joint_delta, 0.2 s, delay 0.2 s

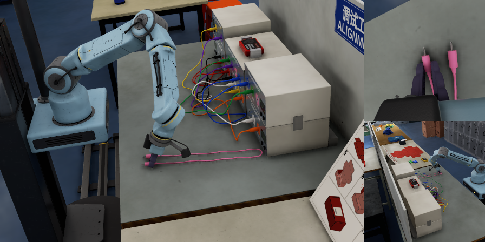R joints 17 61 -52 98 13 69 91, 338 -393 15, -39 7 -92, 16 99 1, 11. Torso joints 486. Base. Camera 380 -1637 889, 5 86 -51, 99 -13 -11

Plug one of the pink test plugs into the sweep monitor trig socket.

R473446492518448470434489 B500500500
